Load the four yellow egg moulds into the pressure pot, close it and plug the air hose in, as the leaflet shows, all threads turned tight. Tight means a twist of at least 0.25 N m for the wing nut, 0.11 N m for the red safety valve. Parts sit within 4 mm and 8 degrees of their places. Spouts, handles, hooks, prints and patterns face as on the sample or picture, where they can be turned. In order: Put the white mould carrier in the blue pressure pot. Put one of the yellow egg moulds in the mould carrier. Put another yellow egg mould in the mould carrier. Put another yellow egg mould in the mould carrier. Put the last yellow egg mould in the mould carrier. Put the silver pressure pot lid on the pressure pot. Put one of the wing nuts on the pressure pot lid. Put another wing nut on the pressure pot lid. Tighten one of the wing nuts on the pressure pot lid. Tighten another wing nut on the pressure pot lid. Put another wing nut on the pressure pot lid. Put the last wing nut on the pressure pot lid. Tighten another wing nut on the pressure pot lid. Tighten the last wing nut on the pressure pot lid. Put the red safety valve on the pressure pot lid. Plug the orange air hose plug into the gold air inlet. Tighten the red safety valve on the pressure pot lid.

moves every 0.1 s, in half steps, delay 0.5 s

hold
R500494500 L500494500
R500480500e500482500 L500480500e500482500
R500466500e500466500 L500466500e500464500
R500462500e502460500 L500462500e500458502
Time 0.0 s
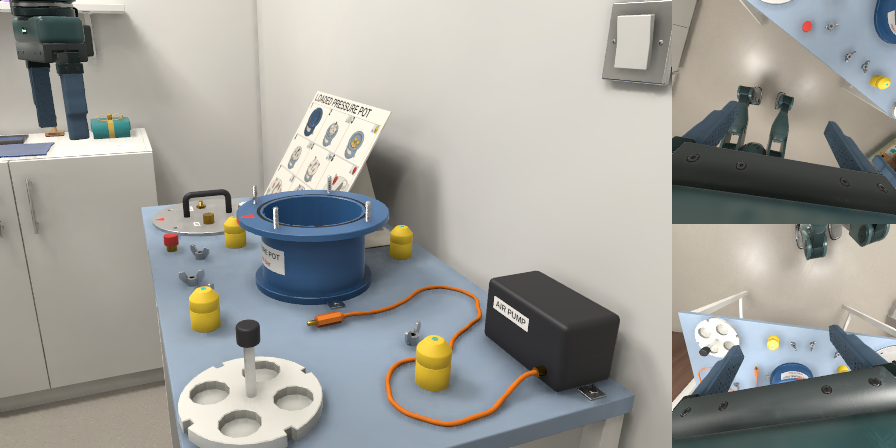C518 R416526421500600500434501575110e394483350 L383513484500600500566500425110e316471516

R500474500e500470500 L500474500e500470502
R500488500 L500488500
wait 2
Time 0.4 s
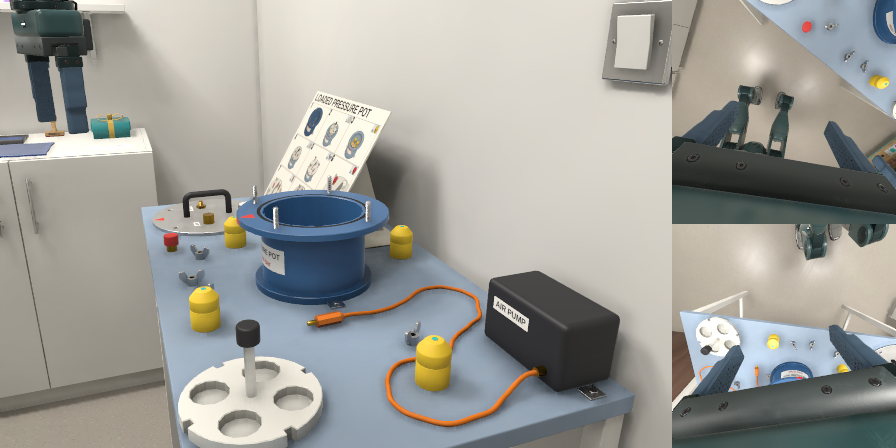C518 R416522422501600500434501575110e394479350 L383509484500600500566500425110e316467516

hold
hold
hold
B502498498
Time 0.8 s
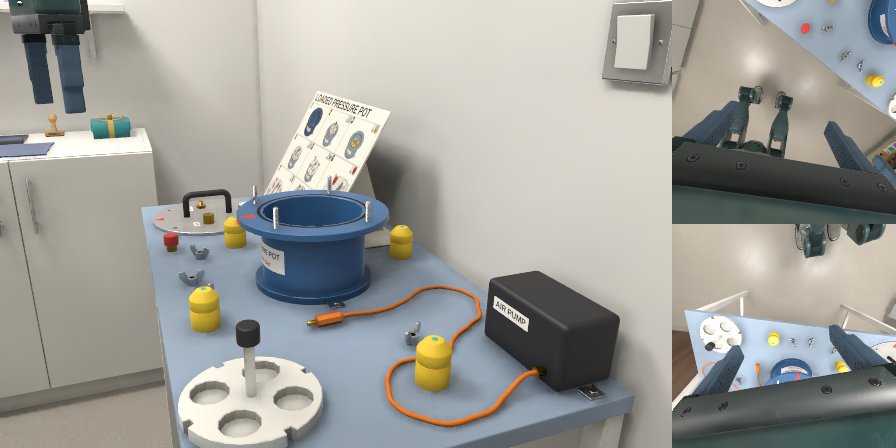C518 R416519421500600500434501575110e394475350 L383505484500600500566500425110e316463516

B505494496
B509489493
B512485491
B515482488
B518478486
B521474483
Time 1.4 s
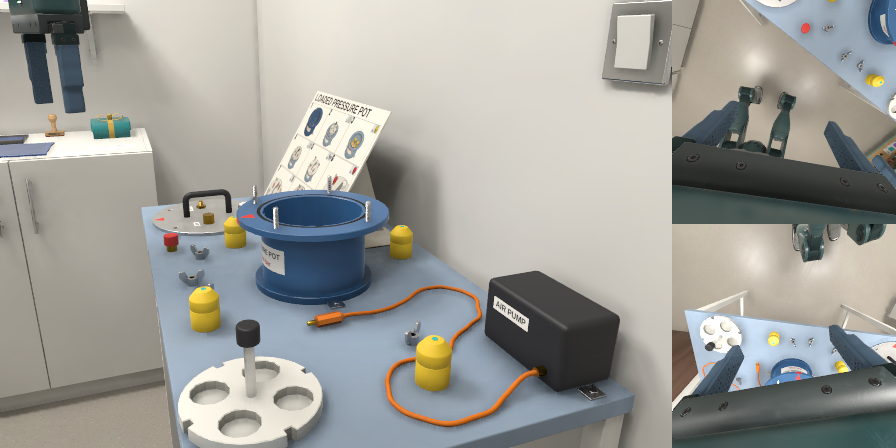C518 R416518421501600500434501575110e394475350 L384505484500600499566500425110e318464516

B524471481
B526468479
B528466478
B530464476
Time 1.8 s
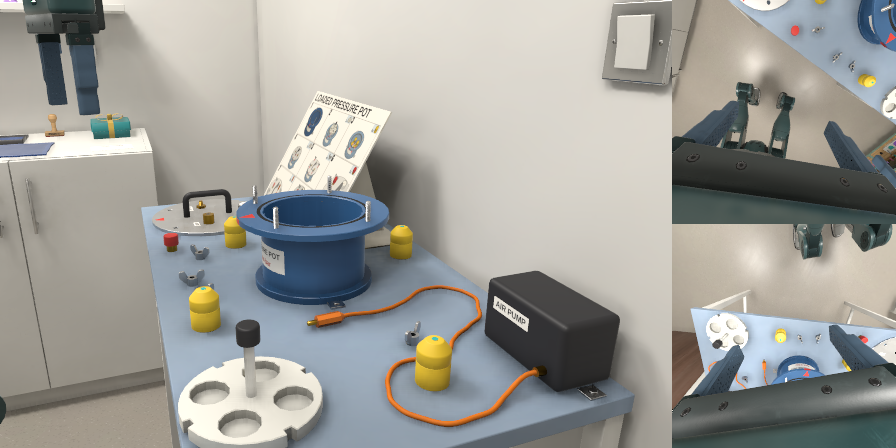C518 R424518416501600500436501577110e401475345 L393505480500600500564500423110e330464514

B531462475
B532460474
B532459474
B533459474
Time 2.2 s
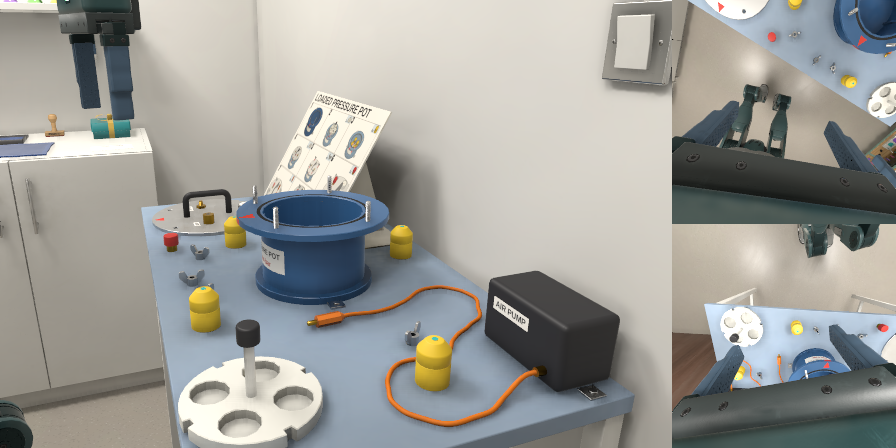C518 R437518408500600500440501580110e409476338 L409505473500600500560500420110e345464510

B533460474
B533460473
B531461474
B530462475
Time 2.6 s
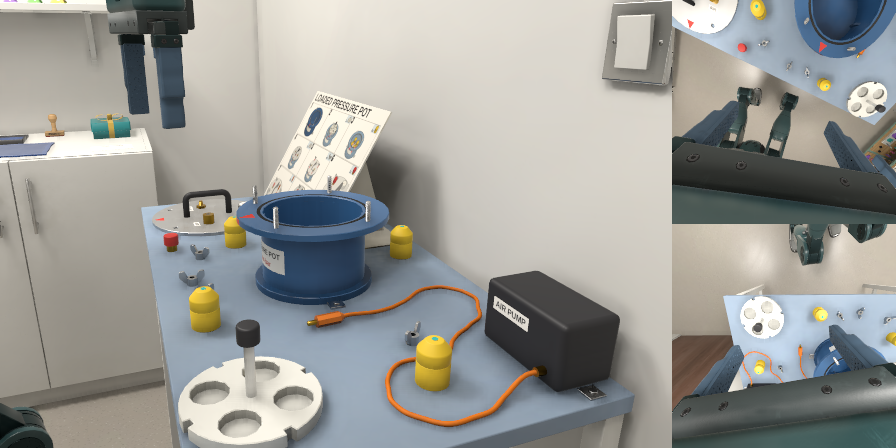C518 R458518392500600500447501585110e426476324 L435505460500600500553500415110e378464500

B529464477
B528466478
B526468479
B523471481
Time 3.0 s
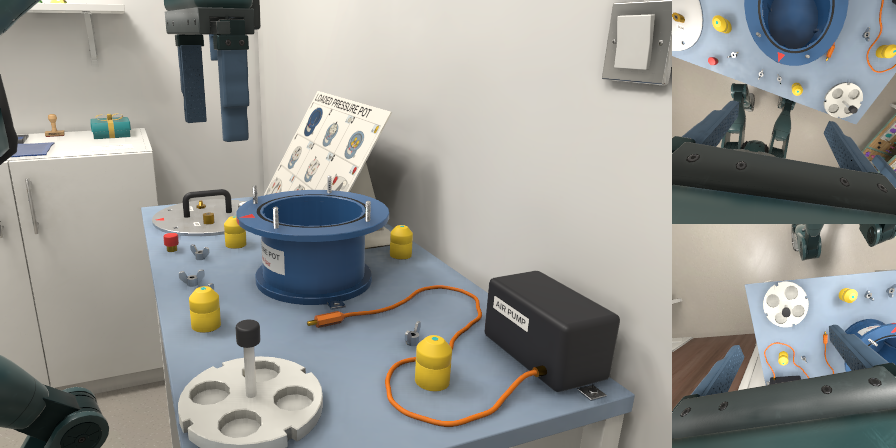C518 R476519376500600500453501588110e439476310 L459505445499600500547500412110e404464490

B521475484
B518479486
B515482488
B511486491
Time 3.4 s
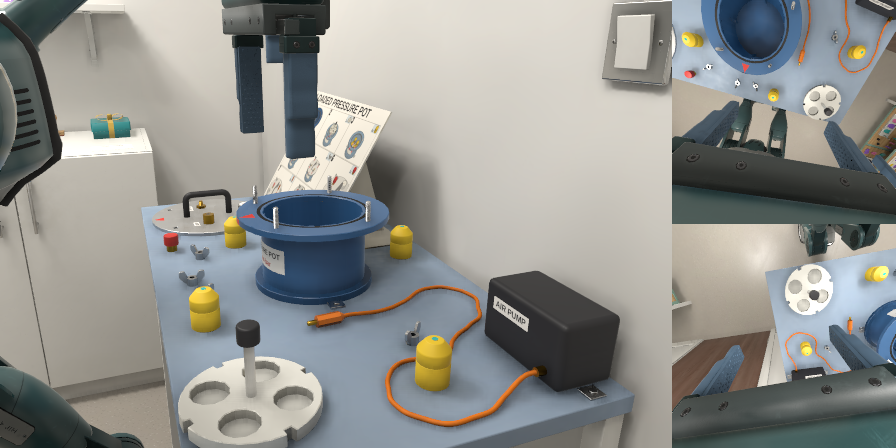C518 R491519361500600500459501591110e449476298 L478505431499600500541500409110e426464480

B508490494
B505494496
hold
hold
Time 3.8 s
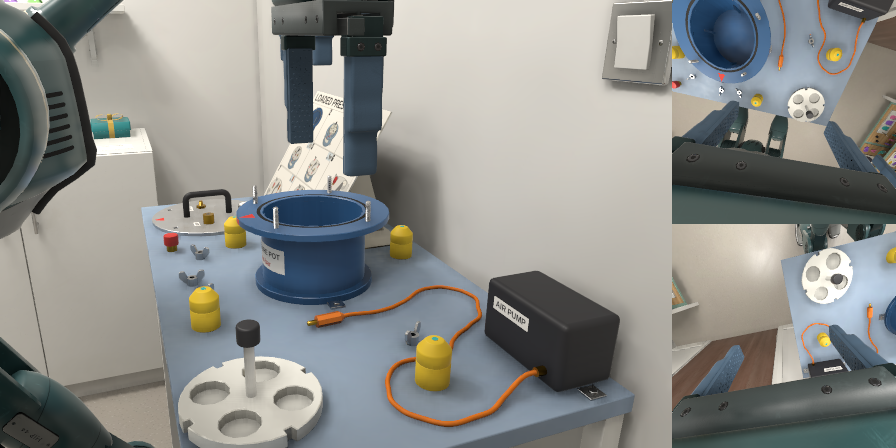C518 R500519350500600500464501593110e455476290 L491505420499600500536500407110e440464472

hold
hold
R502500498
R499500496500502500500
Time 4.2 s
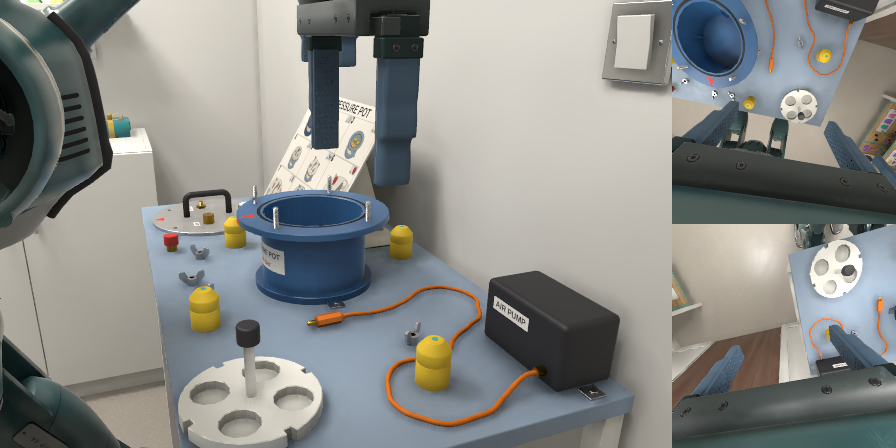C518 R504519345500600500465501594110e457476287 L496505416499600500535500406110e445464469

R499500492502504500500
R498500488502504500500e491506491
R500498484502506500500e487504492
R500498482502506500500e485506490
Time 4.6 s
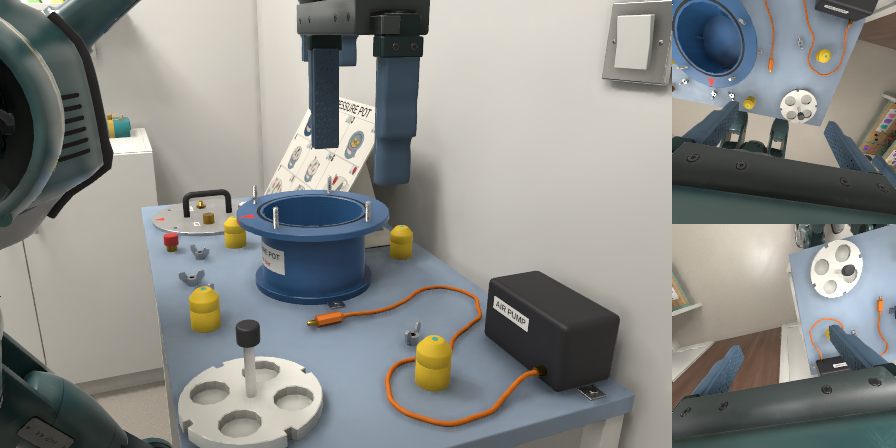C518 R503518345500600499465501594110e457475287 L495505416500600500535500406110e444464470

R499500480504508499500e484512486
R499500478506508499500e482514484
R497502476506510499500e482518484
R497504476506510501500e482520484
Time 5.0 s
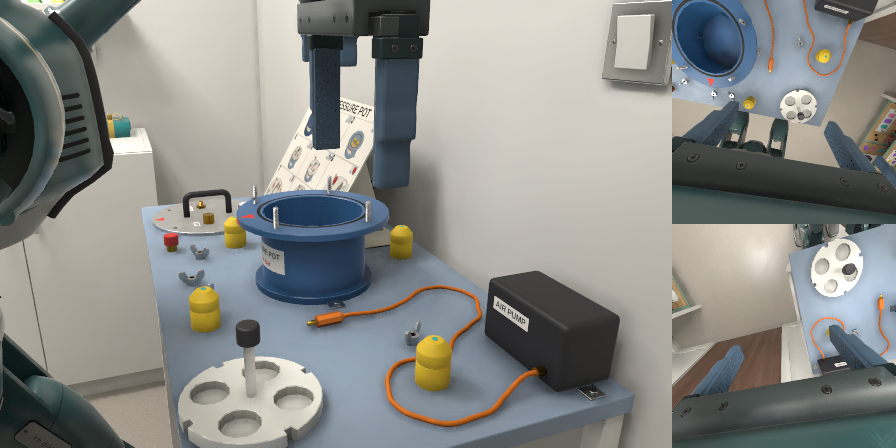C518 R503518343500600500468500595110e455477285 L495505416500600500535500406110e444464470

R495504476506510501500e484522484
R495506474506510501500e483526482
R495508476508510501500e483530482
R495510478508508503500e486532484
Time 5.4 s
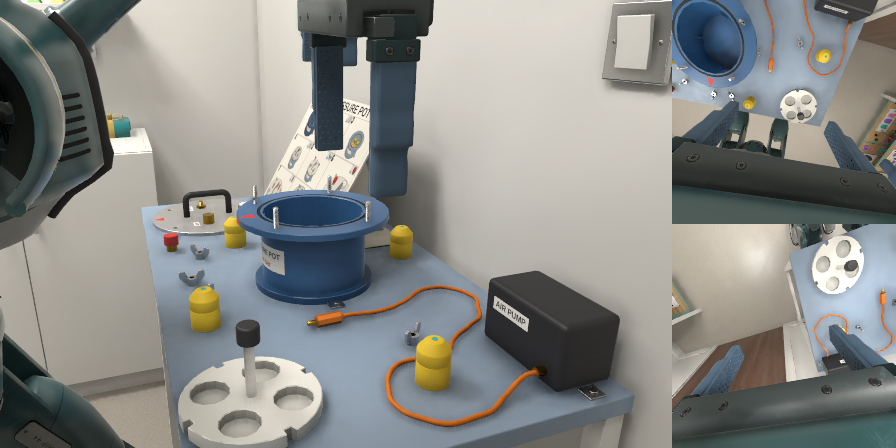C518 R503518339501600504473497596110e451480282 L495505416500600500535500406110e444464470

R496512482510508503500e488534485
R496514486510506503500e492536487
R495514491511504505500e496538488
R495516495509504505500e501540490
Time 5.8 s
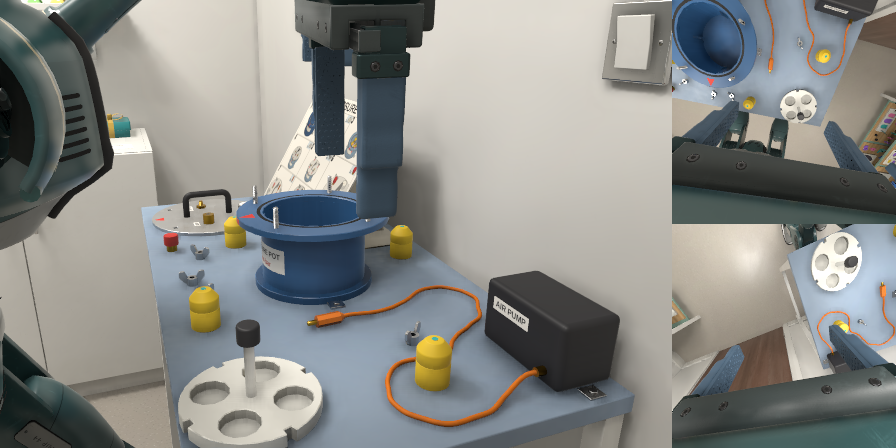C518 R502519333501600509481492598110e448486278 L495505416500600500535500406110e444463470

R498516498511502505500e503540492
R499516504510500503500e510538497
R499516510508498503500e514538498
R500514514506496503500e522540501
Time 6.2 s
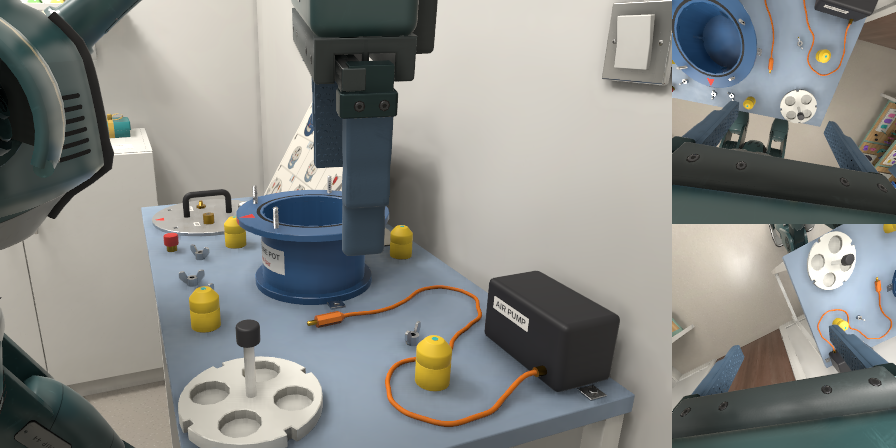C518 R501522330500599516486484598110e446491276 L495505416499600500535500406110e444464470

R500512518506494503500e523532503
R503510520504492503500e527528504
R503508522503492504500e527522506
R503504524502492502500e529518508
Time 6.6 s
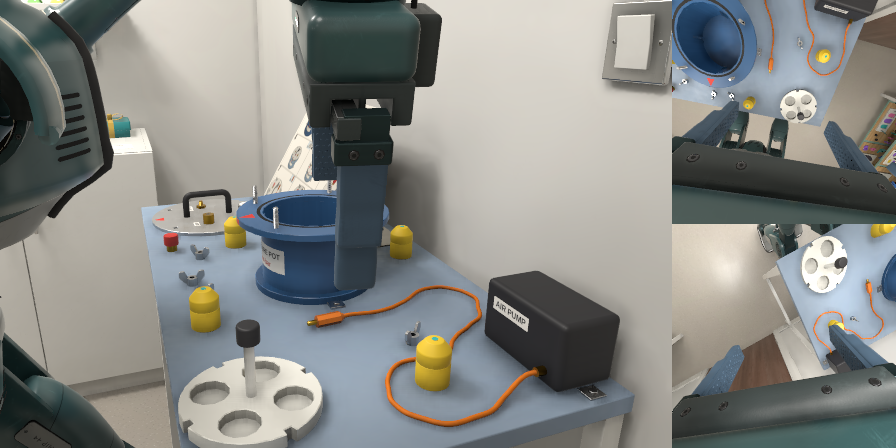C518 R500525330497597524488476596110e447501274 L495505416500600500535500406110e444464470

R503502526500490500500e530514512
R503498526498488500500e532512514
R503496526496490499500e534506516
R505494524496490499500e528496514 Le500498502
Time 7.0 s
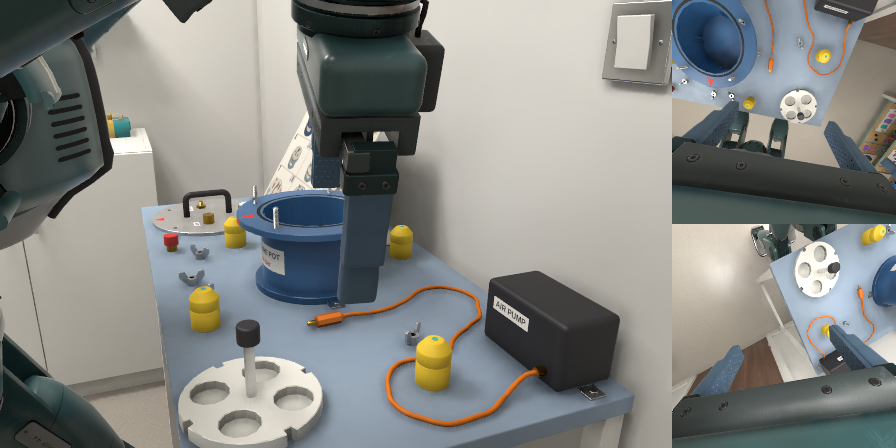C518 R500528334493596528484471594110e453507275 L495505416500600500535500406110e444464470

R503494522494490497500e524490515
R503488520492490497500e526482515 Le500502500
R505486520489492495500e524480517
R504488514489494495500e518478514
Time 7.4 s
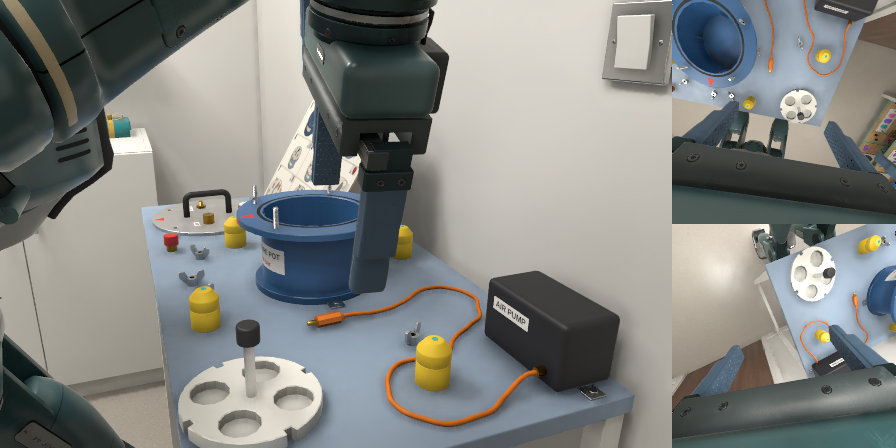C518 R501528339491596527478471593110e459510278 L495505416500600500535500406110e444463470

R504488512489494495500e518478514
R503486508489494495500e513478510
R503486506489496495500e512476511
R503484504489498493500e509478509
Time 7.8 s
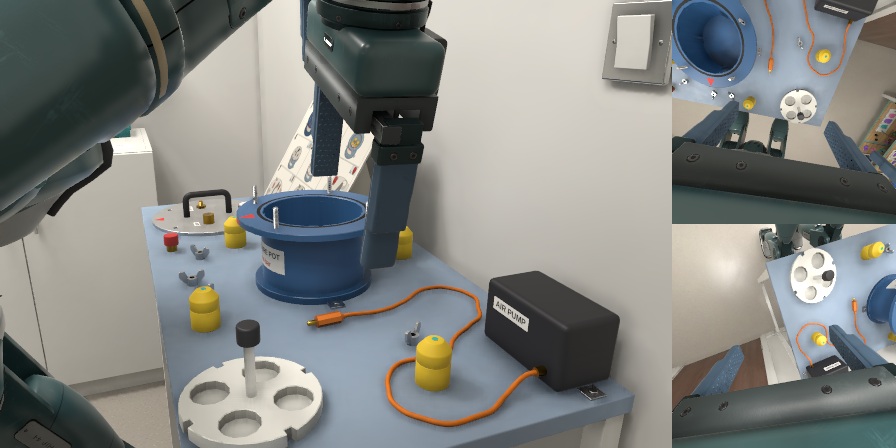C518 R502527343491597522471476593110e465507281 L495505416500600500535500406110e445464470

R502486502489498493500e507478509
R502488500489498495500e503474508
R502488498491500495500e501476506
R502488498491500495500e501480506
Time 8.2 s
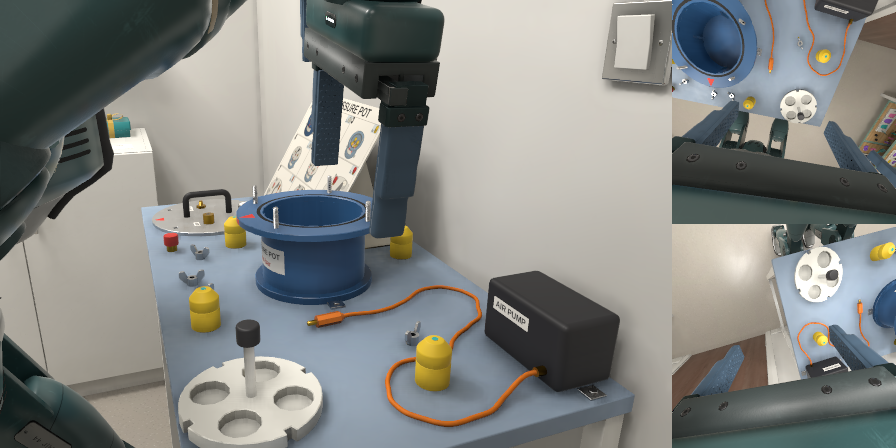C518 R503524346493599514467484593110e468502284 L495505416499600500535500406110e444464470

R502490498494500497500e501482506
R502490498494500497500e501486504
R500492498496502497500e498488502
R500494498496502499500
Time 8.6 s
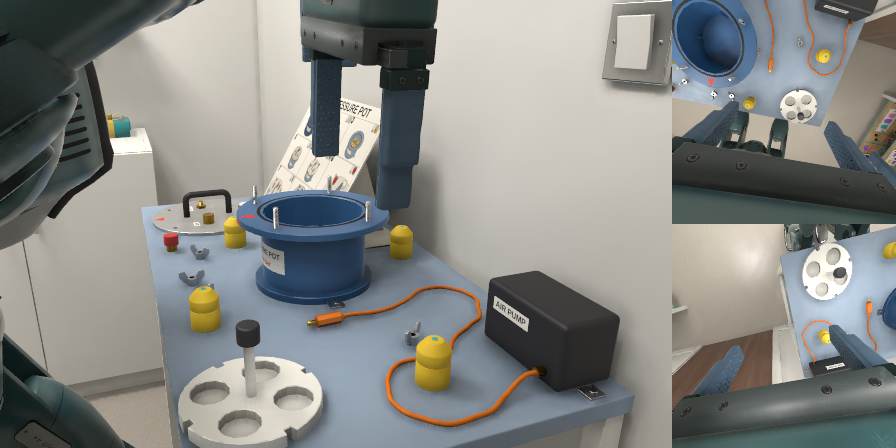C518 R503522346497600507465493593110e469497285 L495505416499600500535500406110e444464470

hold
R500498498
hold
hold
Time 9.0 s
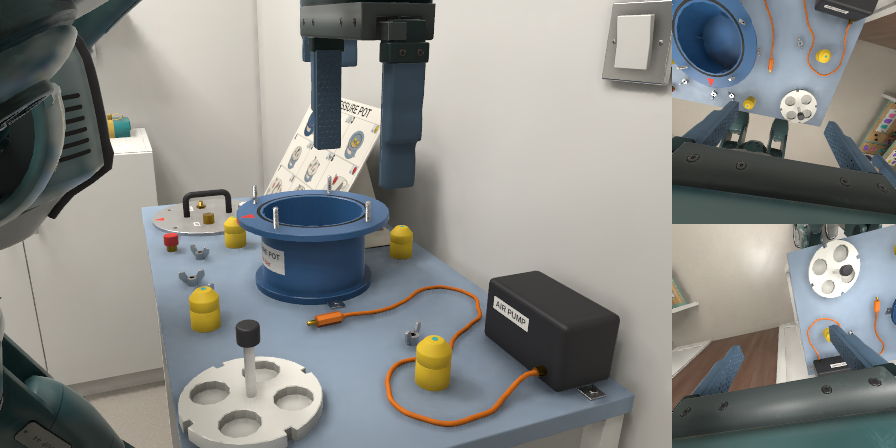C518 R504519346499600502465497594110e469494286 L495505416499600500535500406110e444464470

hold
R497506506500500498460 L501508510500498500460
R490516515500500498460 L505516524502494500460
R480534529500500500460 L510532545502488498460
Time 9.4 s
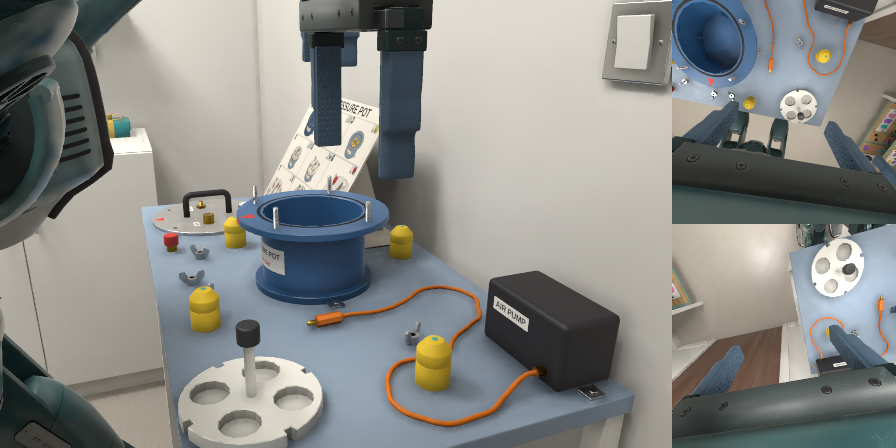C518 R503519345500600500466499594110e469493286 L495505416500600500535500406110e444464470

R469548540498498500460 L514546563501484496462
R461560554498498500460 L517558578503480496500
R458566560500500500465e516488516 L520562588504476497500
R456570560 L520564590504476497500
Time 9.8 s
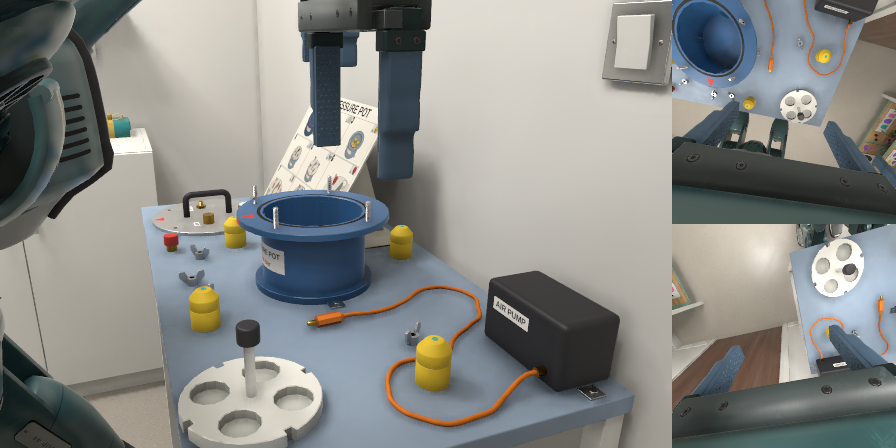C518 R503519346500600500466500594101e469494286 L496506417500600500535500407100e444464471

R454570561 L520564590503476496500e487518552
R454570561 L518564588503478496500e486518546
R454570561 L518562588505476495500
R454570561 L518564590505476495500
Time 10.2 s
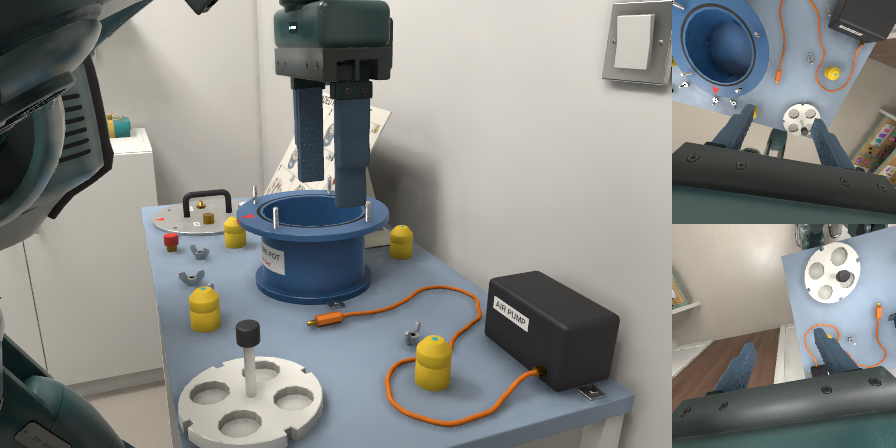C518 R496530356500600499465501594065e472493289 L499516431502600502547501412064e443468483

R456568560502498500500 L518564590503476496500
R459562556 L520564590503478496500
R464554547e539492567 L520564590503478496500
R474538534e529496551 L518564590505476495500
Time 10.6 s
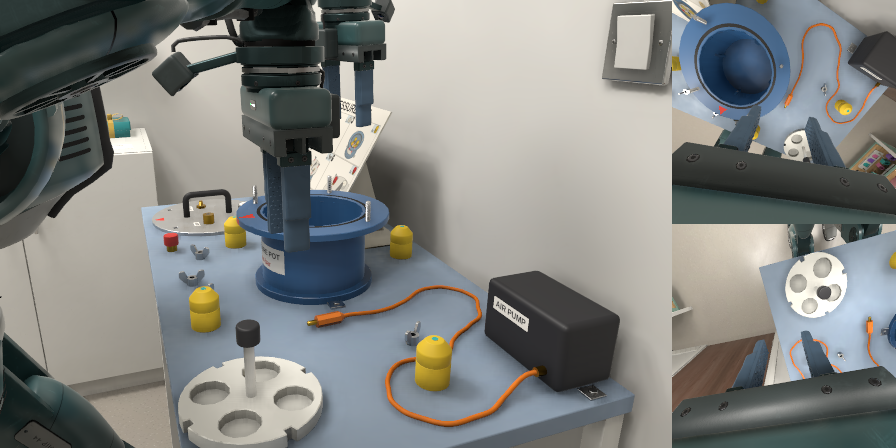C518 R487545368501600499465501594044e479489296 L503529449504600505562501421058e441472493

R485522520e516498532 L518564588505476495500
R493510509e508500511 L517558580503478496500
R498504502e501498506 L514552573503482496500
L511536553504486497500
